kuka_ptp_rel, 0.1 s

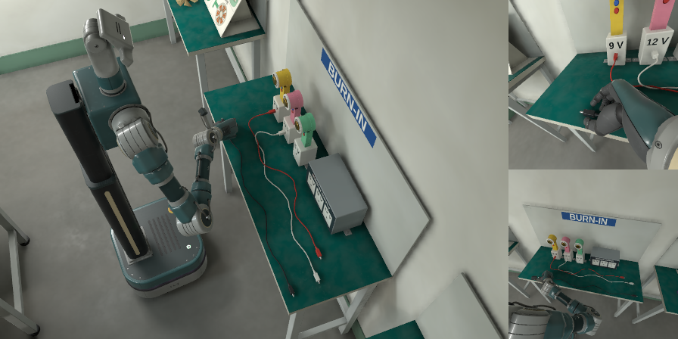R joints 14 35 -60 118 -4 -45 101, 419 75 819, 11 73 -68, 99 -13 2, 16, tips 15 25 124, 15 69 125, 6 43 74, -10 40 66, -21 39 59. Torso joints 711. Base. Camera 21 -1095 2396, 22 49 -84, 91 -42 0

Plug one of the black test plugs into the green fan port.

PTP_REL {A1 -0.12, A2 -0.09, A3 0.00, A4 -0.14, A5 -0.15, A6 0.10, A7 0.01}
GRIP(15.4)
